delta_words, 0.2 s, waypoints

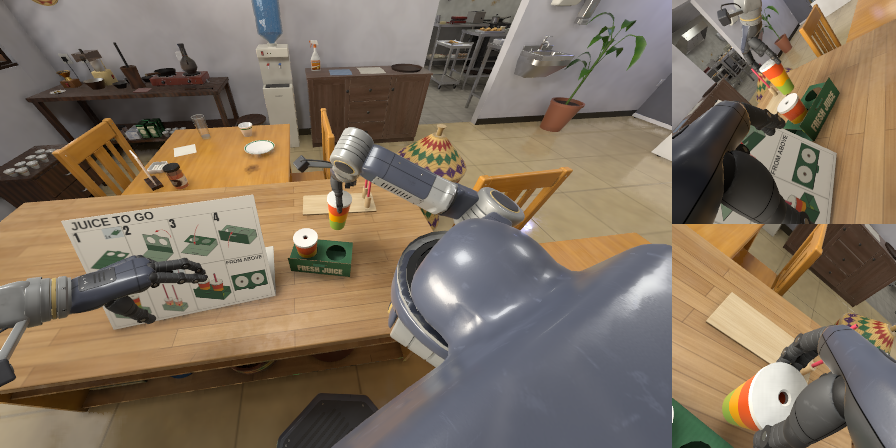R 7 418 509, 0 100 1, -7 -1 100, 62, tips 15 2 126, 23 78 125, 6 80 125, -10 43 56, -22 42 51. L -313 412 202, 26 94 22, -72 35 -61, 96, tips 15 12 123, 23 -105 124, 6 -106 126, -10 -40 66, -22 -39 59. Base. Head -43 46. Camera 625, 0 72 69, 100 0 0

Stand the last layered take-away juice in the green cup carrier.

R left 5 down 7 near 52 tipnear 1 ccw 1 close 15t500522500i499489498m500487497r500500500l500500500 L right 0t500499501i500500500m500500500r500501499l500500499 B500500500 E501500
